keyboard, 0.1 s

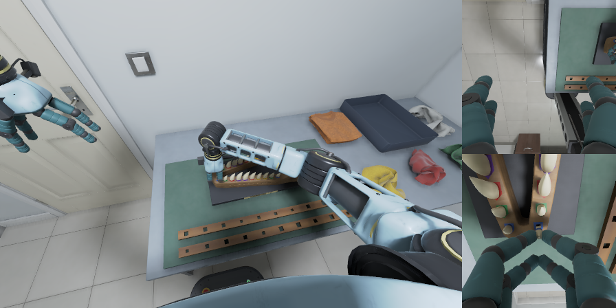R -67 592 351, -6 100 -2, 19 -1 -98, 3, tips 19 -9 131, 19 10 131, -19 5 130, -19 -6 130. L -380 282 268, 0 100 0, 98 0 21, 112, tips 19 66 131, 19 -66 131, -19 -66 131, -19 66 131. Base. Head -12 52. Camera 711, 0 79 61, 100 0 0

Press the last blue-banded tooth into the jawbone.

R> f2 x3
